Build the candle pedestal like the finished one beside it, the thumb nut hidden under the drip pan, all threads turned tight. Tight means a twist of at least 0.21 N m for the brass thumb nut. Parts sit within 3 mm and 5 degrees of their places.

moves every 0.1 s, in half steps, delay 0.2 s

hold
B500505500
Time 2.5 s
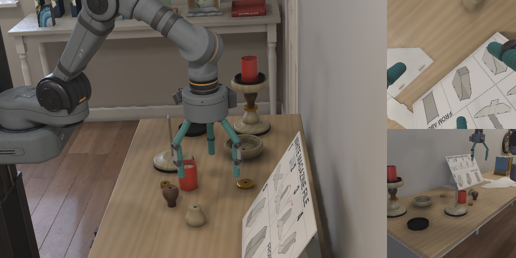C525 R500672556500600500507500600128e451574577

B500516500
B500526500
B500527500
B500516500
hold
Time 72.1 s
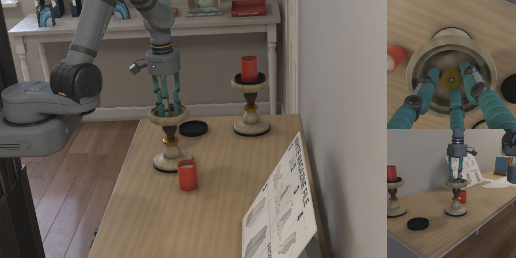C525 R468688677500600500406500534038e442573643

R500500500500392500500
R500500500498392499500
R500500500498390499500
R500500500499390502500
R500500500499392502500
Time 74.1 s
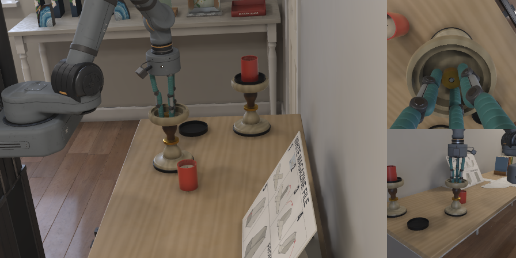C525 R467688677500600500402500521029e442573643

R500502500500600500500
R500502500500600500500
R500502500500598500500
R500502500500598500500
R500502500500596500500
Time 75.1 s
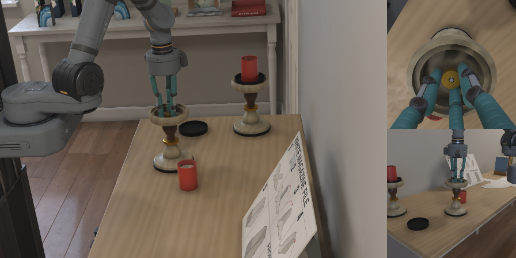C525 R468688677500600500532500595029e442572644

R500500500500540500500
R500500500500540500500
R500500500500540500500
R500500500500540500500
R500500500500540500500
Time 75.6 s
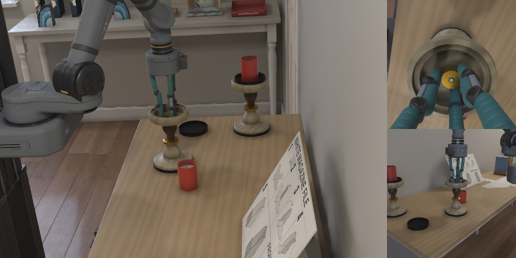C525 R468688677500600500562500578029e442572644

R500500500500540500500e499504494
R500500500500540500500
R500500500500540500500
R500500500500540500500
R500500500500540500500
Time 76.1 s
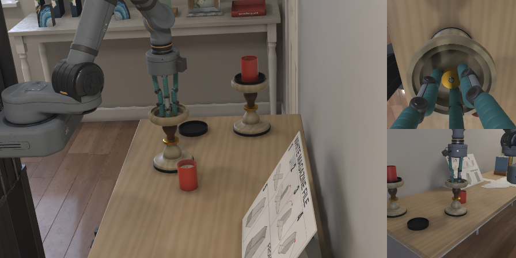C525 R468688677500600500587500549029e442573644

R500500500500538500500
R500500500500530500500
R500500500500520500500
R500500500500514500500
R500500500500514500500
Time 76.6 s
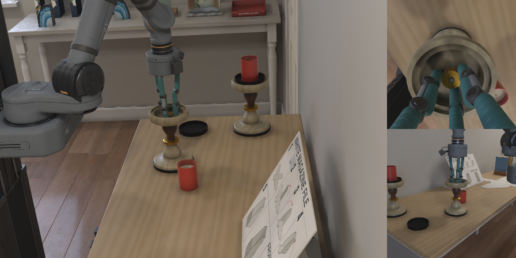C525 R468688677500600500598500519029e442572644

R500500500500500500500
hold
hold
hold
hold
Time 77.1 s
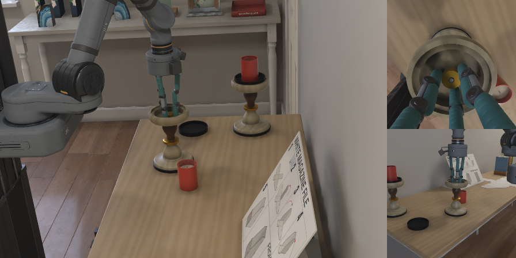C525 R468688677500600500599500514029e442572644

R500500500500512500500
R500500500500524500500
R500500500500520500500
hold
hold
R500500500500502500510
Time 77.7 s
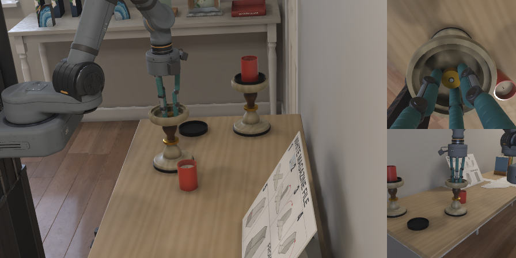C525 R468688677500600500600500504029e442572644

R500500500500502500509
hold
hold
R500498500
R500484500
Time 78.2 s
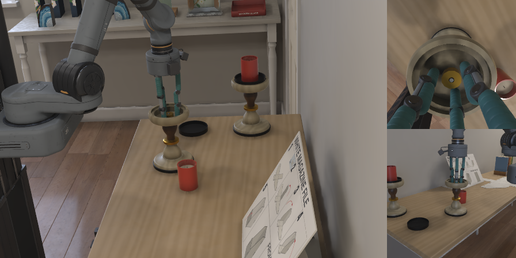C525 R468688677500600500600500503038e442572644

R502470504500498500500
R508458527500486500500
R514456553500472500540
R521470580500456500540
R523486593498446499540
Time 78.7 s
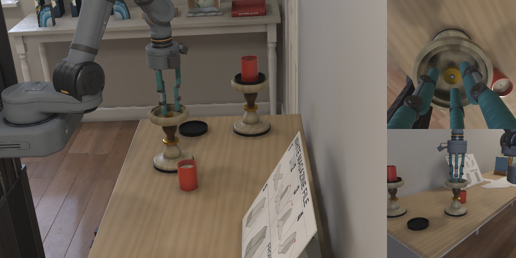C525 R469680681500600501599500510038e440571645

R524500599498442499540
R526510597500444500540
R527520596500444500540
R526528593501442498540
R523540591501442498540
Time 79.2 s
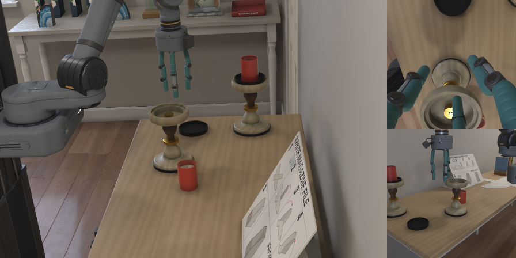C525 R475679706499600499582501558076e447580666

R522550585501442498535
R520562577503442499500
R520572567503444499500
R516584552503444499500
R510592538504442498500
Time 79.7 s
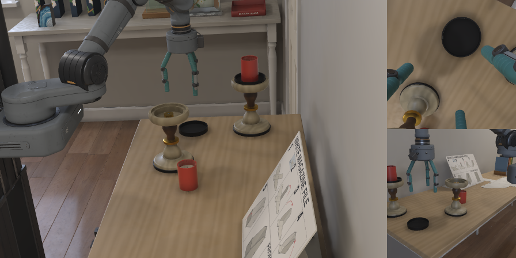C525 R481692729499600499539502592120e452598686

R506598523504442498500
R505598511501446498500
R502582504501462498500
R502562501503478499500
R501532498503490499500
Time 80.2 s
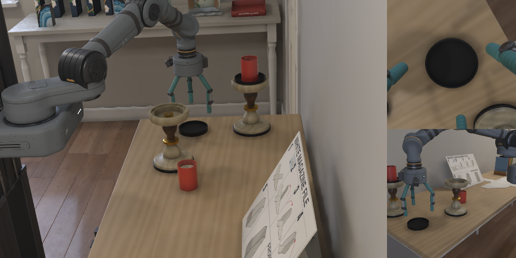C525 R482717737499600499488501599124e455616695

R503510499
R500500500
hold
R500502500500500500490
R499514497
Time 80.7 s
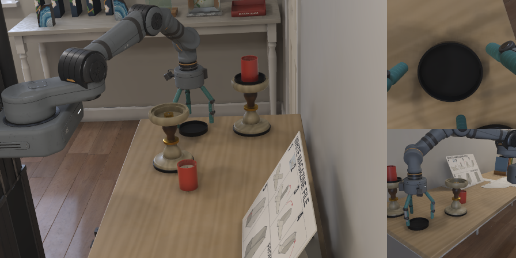C525 R483723737500600500481500598124e456619695

R498526496
R499526497501500498500
R501520498
R500510500
hold
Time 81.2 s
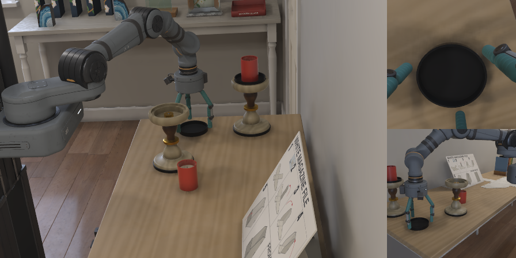C525 R483728736500600500481500598114e456622695

R500500500
R500500500500500500483
R500500500
hold
hold
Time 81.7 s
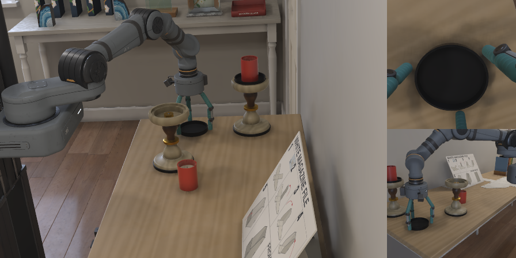C525 R483729736500600500481500598110e456622695

hold
hold
hold
R500500500500500500490
hold
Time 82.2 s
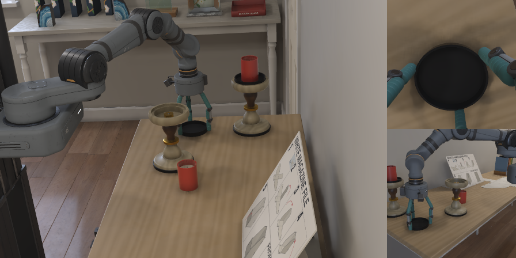C525 R483729736500600500481500598103e456622695

hold
hold
hold
R498470499
R498438496
R498412489
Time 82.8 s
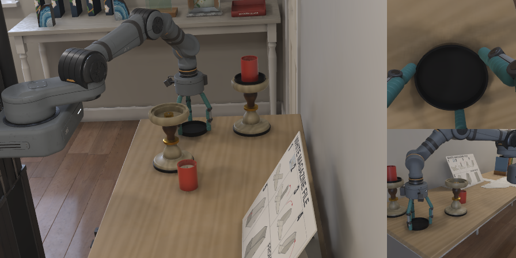C525 R482727736500600500481500598102e456620695

R496400478
R491398470
R491402460
R486408449e486432447
R483414440
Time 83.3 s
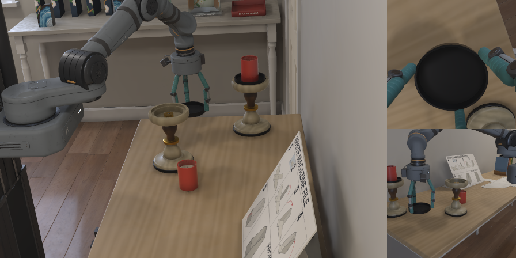C525 R481704731501600501481499598102e453599685

R482422430
R480430423
R477440417
R474450410
R474462403
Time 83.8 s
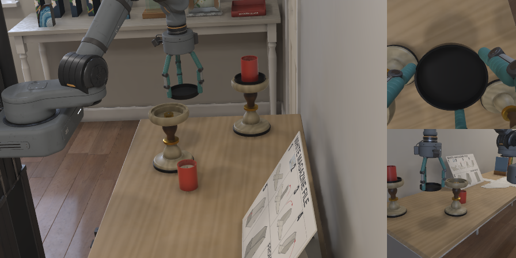C525 R477682713501600501481499598102e447581665

R474472400
R474488400
R474504403
R478520422
R486528447
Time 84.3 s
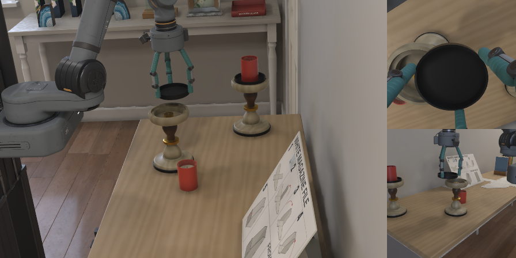C525 R470675687501600501481499598102e439570643

R492520476
R497508493
hold
hold
R500510500
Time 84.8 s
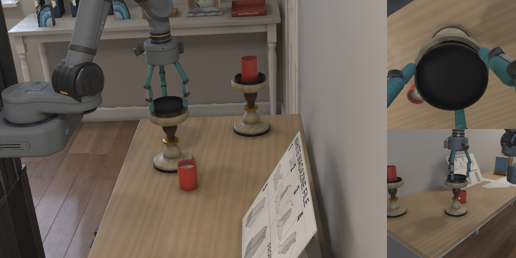C525 R467680677500600500481500598102e439570640

R500520500
R500520500
R500514500
R500508500
hold
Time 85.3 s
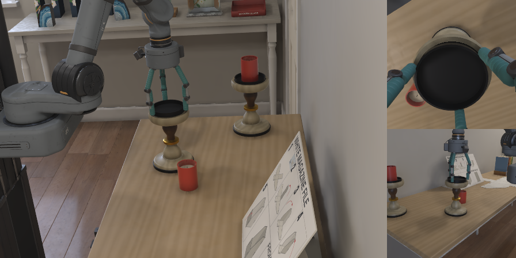C525 R467683677500600500481500598102e440571642

hold
R500502500500500500510
hold
R500500500
hold
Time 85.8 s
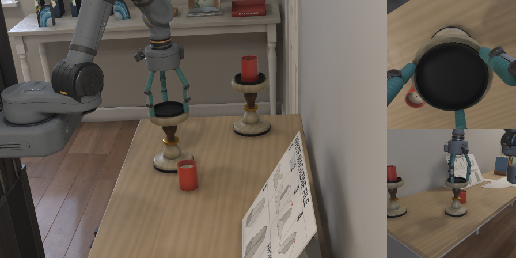C525 R467684677500600500481500598113e440571642

R500492500
R500482500
R506468487500500500469
R515458464
R523460438
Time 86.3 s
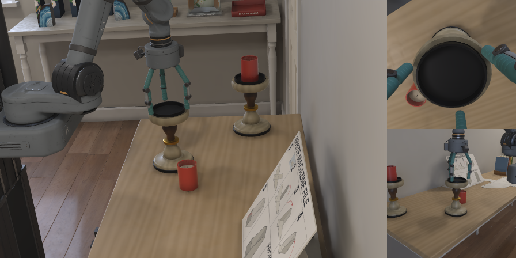C525 R468680676500600500481500598112e439570639

R528468420
R532480410
R534494407
R532512410
R529530415
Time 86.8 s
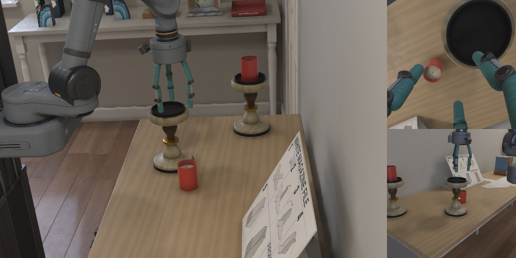C525 R476673655500600501481499598082e437566624

R525554432
R515576460
R507592483
R502596497e551546521
R500588500
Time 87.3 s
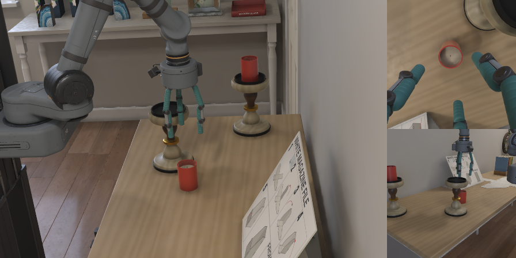C525 R481689639500600500481500598082e447572621

R497570501
R499544502
R501518503
hold
hold
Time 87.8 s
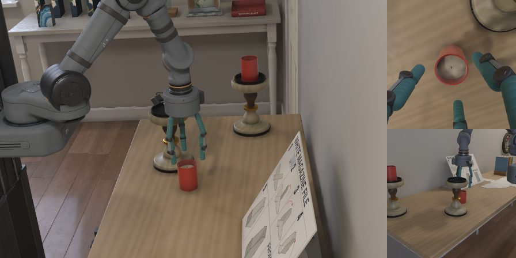C525 R481705639500600500481500598082e456581625

hold
R497526501500500500488
R494548501
R496548502
R499534502
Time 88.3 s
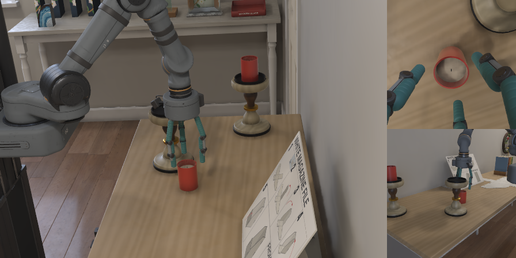C525 R481712639500600500481500598072e458584626

R500518500
hold
R500500500
R500500500500500500481
hold
hold
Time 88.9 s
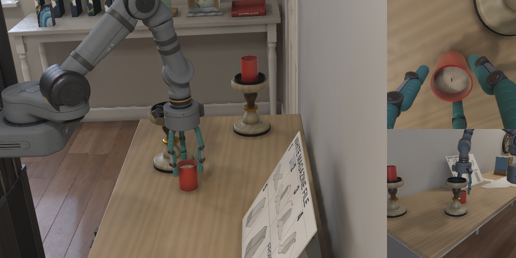C525 R481715639500600500481500598070e461588628

hold
hold
hold
hold
R500500500500500500490
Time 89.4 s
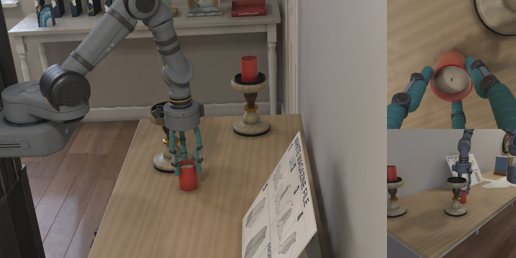C525 R481715639500600500481500598057e461588628

hold
hold
hold
hold
R500470500
R500436500
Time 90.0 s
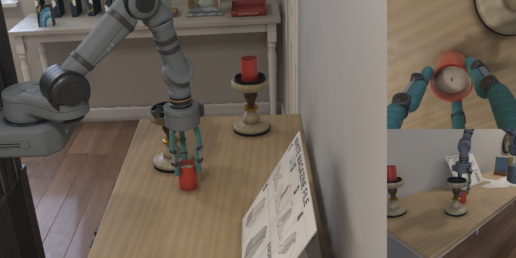C525 R481715639500600500481500598057e461588628

R500410500
R498396499
R499392502
R500394507
R496398519
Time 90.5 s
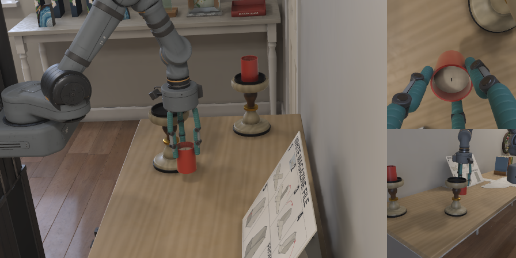C525 R480695639501600500481500598057e447573621

R492400533
R487410551
R481424570
R477440584
R473456593
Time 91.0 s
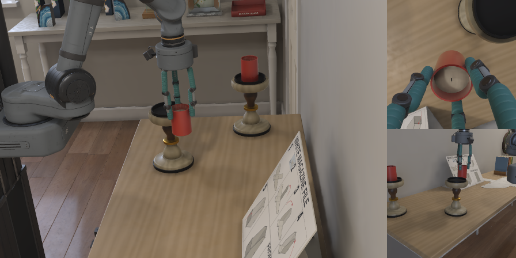C525 R478668648500600500481500598057e435565620

R471476599
R472492597
R478510579
R484522555
R491516528
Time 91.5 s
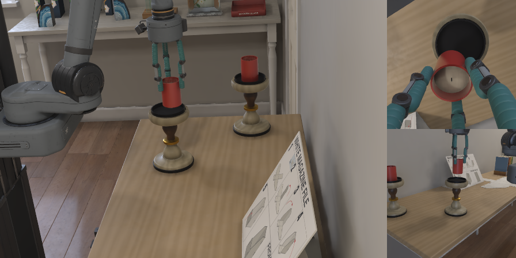C525 R470661674500600499481501598057e435566634

R497504508
hold
hold
R496500492
R491500484
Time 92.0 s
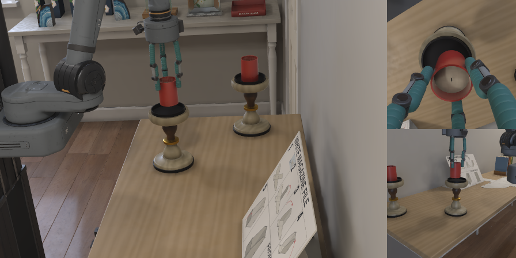C525 R469664679500600500481500598057e435566637

R492498487
hold
hold
hold
hold
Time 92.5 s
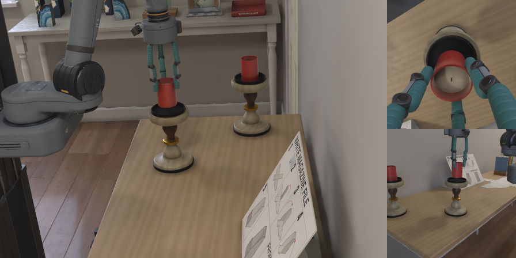C525 R467664677500600500481500598057e434566635

R500512500
R500526500
R500526500
R500518500
R498510499
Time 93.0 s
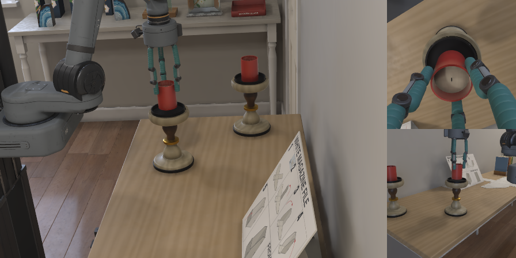C525 R467668677500600500481500598057e435566636

hold
hold
hold
R500502500500500500513
hold
hold
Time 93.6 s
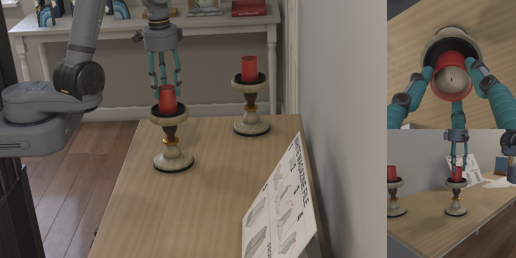C525 R467669677500600500481500598057e436567637

hold
hold
hold
R500488500
R500468500
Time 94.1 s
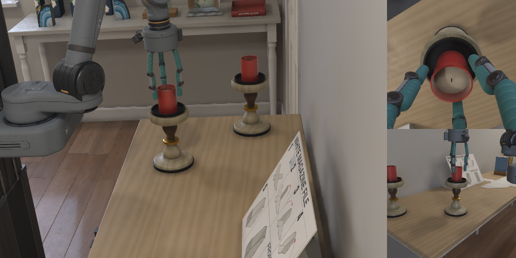C525 R467670677500600500481500598070e436567637

R500440500500500500520
R500414500
R500410500
R500422500
R500446500
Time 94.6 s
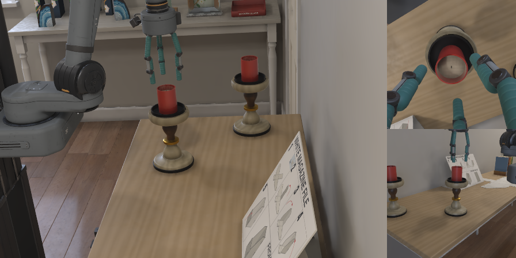C525 R467652677500600501481499598083e431564632

hold
R500496500
hold
hold
hold
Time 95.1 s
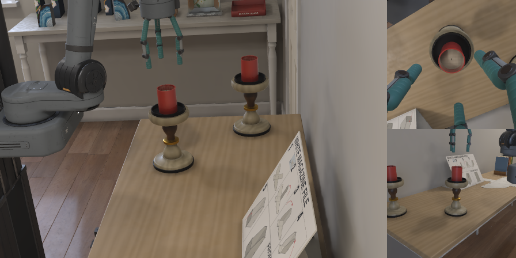C525 R467645677500600500481500598090e430563632

hold
hold
hold
hold
hold
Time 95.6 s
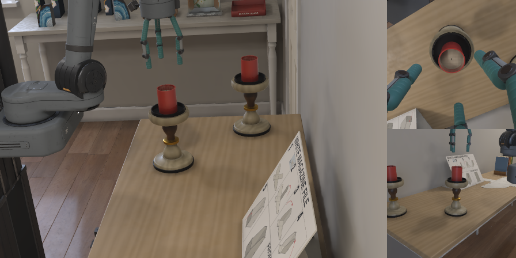C525 R467645677500600500481500598090e430563632

hold
hold
hold
hold
hold
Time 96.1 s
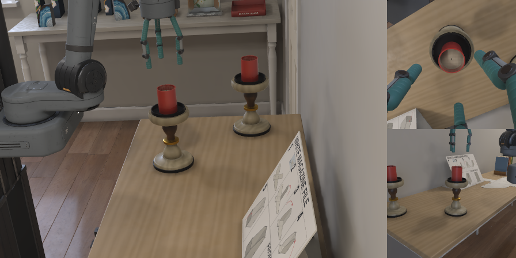C525 R467645677500600500481500598090e430563632

done
